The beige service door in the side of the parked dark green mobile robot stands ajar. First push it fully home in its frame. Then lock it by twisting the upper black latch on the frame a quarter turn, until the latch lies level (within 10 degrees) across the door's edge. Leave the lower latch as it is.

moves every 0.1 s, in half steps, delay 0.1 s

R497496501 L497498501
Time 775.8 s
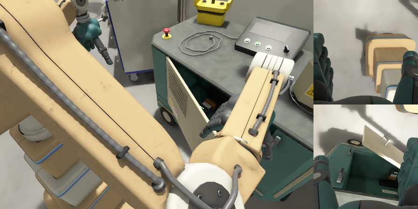C549 R559633331500600500421500562157t500404681i543593684m514593684r486593684l457593684e508561265 L416634460499600500578501438157t500597680i543407683m514407683r486407683l457407683e364595402

R495494497502502494500t500506500i500494500m500494500r500494500l500494500
R490492490506506487500t500511500i500489500m500489500r500489500l500489500
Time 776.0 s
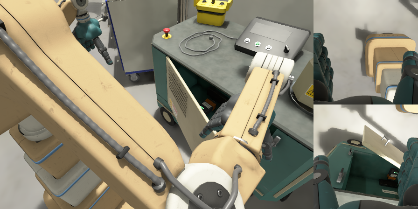C549 R559633331501600500421500562157t500404681i543593684m514593684r486593684l457593684e508561265 L416634460499600500578501438157t500597680i543407683m514407683r486407683l457407683e364595402

R486490485510510478500t500511500i500489500m500489500r500489500l500489500
R480488484512514472500t500510499i500489500m500489500r500489500l500489500 L497496498
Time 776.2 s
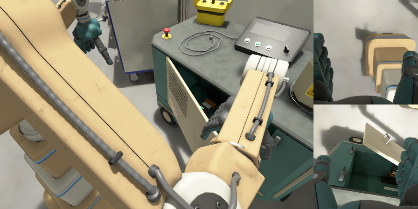C549 R558632330507600503423503564148t500411682i543585684m514585684r486585684l457585684e506559262 L416634460499600500578501438157t500597680i543407683m514407683r486407683l457407683e364595402

R477486484514516469500t500509499i500489500m500489500r500489500l500489500
R478486482516516467500t500509499i500490499m500490499r500490499l500490499
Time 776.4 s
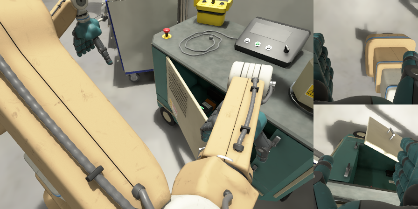C549 R556631328518598507428508569136t500417681i543578684m514578684r486578684l457578684e503556255 L416634460499600500578501438157t500597680i543407683m514407683r486407683l457407683e364595402

R478488482516514467500t500510499i500490499m500490499r500490499l500490499
R480488484514514469500t500510500i500489500m500489500r500489500l500489500
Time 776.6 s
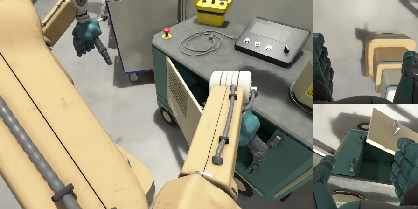C549 R554630326531594511434513574124t500422681i543571684m514571684r486571684l457571684e498552248 L416634460499600500578501438157t500597680i543407683m514407683r486407683l457407683e364595402

R480488484514514469500t500511500i500488500m500488500r500488500l500488500
R479488485516514467500t500511500i500488500m500488500r500488500l500488500
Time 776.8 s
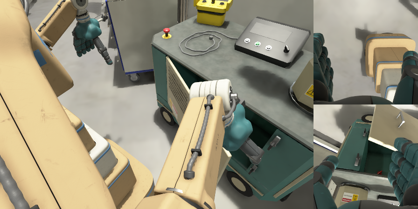C549 R553629325542590514440516578112t500428681i543565684m514565684r486565684l457565684e492551243 L416634460499600500578501438157t500597680i543407683m514407683r486407683l457407683e364595402

R478490482516516467500t500511500i500488500m500488500r500488500l500488500
R480490484516516467500t500511500i500488500m500488500r500488500l500488500
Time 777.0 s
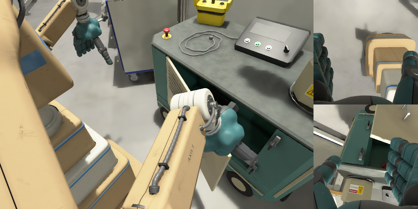C549 R551628323553583517446518582098t500434681i543557684m514557684r486557684l457557684e483553239 L416634460499600500578501438157t500597680i543407683m514407683r486407683l457407683e365595402

R480490484514516466500t500511500i500495500m500495500r500495500l500495500
R480488484514516466500t500511500i500495500m500495500r500495500l500495500
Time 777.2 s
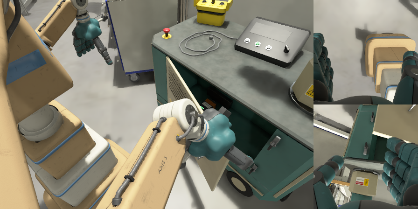C549 R549627322564575518453518587086t500439681i543550684m514550684r486550684l457550684e472557238 L416634460499600500578501438157t500597680i543407683m514407683r486407683l457407683e365595402

R480490484514516466500t500500499i500499500m500499500r500499500l500499500
R481492482514516466500t500505500i500495500m500495500r500495500l500495500
